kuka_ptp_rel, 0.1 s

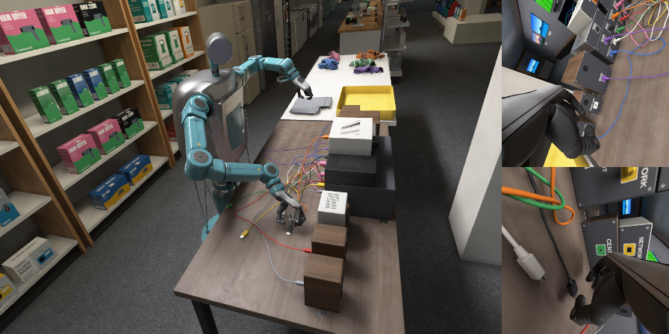R joints 56 63 -77 99 11 -69 48, 512 -469 27, -1 -63 -78, 100 -2 0, 18, tips 17 24 107, 17 70 108, 6 43 74. L joints 90 92 -78 131 70 -60 12, 428 376 228, 13 25 -96, -89 46 0, 13, tips 18 -27 106, 17 -66 108, 7 -43 74. Torso joints 301. Base. Camera 742 -1279 830, -34 78 -52, 94 33 -12

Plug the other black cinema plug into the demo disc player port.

R: PTP_REL {A1 -0.56, A2 -0.58, A3 -0.14, A4 -1.01, A5 -0.66, A6 0.59, A7 0.53}
R: GRIP(19.9)
